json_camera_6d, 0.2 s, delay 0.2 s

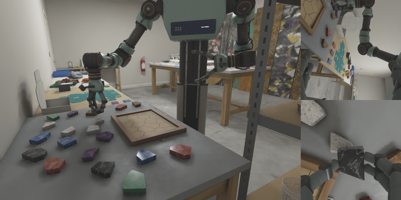R -260 42 853, 2 96 27, -80 -15 58, 40, tips 0 -29 145, 12 28 147, -12 29 146. L 234 -170 870, -95 10 31, -16 -97 -19, 126, tips 0 75 145, 12 -74 147, -12 -74 147. Base. Camera 328, -3 -96 -27
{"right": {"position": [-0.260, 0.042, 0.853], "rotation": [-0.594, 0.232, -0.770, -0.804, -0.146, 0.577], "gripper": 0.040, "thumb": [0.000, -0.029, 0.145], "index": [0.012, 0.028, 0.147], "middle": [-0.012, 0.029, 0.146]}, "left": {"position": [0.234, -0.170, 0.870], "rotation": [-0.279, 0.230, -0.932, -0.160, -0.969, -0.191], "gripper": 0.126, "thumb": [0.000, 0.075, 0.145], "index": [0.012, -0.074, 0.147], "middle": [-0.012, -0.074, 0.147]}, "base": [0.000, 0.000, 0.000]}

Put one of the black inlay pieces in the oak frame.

{"right": {"position": [-0.165, 0.040, 0.853], "rotation": [-0.862, 0.164, -0.479, -0.506, -0.224, 0.833], "gripper": 0.025, "thumb": [0.000, -0.019, 0.143], "index": [0.012, 0.020, 0.145], "middle": [-0.012, 0.021, 0.145]}, "left": {"position": [0.234, -0.170, 0.871], "rotation": [-0.279, 0.228, -0.933, -0.159, -0.969, -0.190], "gripper": 0.126, "thumb": [0.000, 0.075, 0.145], "index": [0.012, -0.074, 0.147], "middle": [-0.012, -0.074, 0.147]}, "base": [0.000, 0.000, 0.000]}
